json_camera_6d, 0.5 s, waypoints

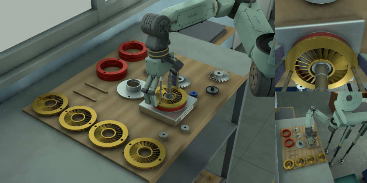R 88 13 1217, 14 86 49, 67 -44 60, 117. Base. Camera 780, -1 -81 -59
{"arm": {"position": [0.088, 0.013, 1.217], "rotation": [-0.732, -0.242, 0.636, 0.667, -0.442, 0.599], "gripper": 0.117}, "base": [0.000, 0.000, 0.000]}

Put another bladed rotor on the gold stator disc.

{"arm": {"position": [0.083, 0.004, 1.215], "rotation": [-0.729, -0.246, 0.638, 0.671, -0.441, 0.596], "gripper": 0.120}, "base": [0.000, 0.000, 0.000]}
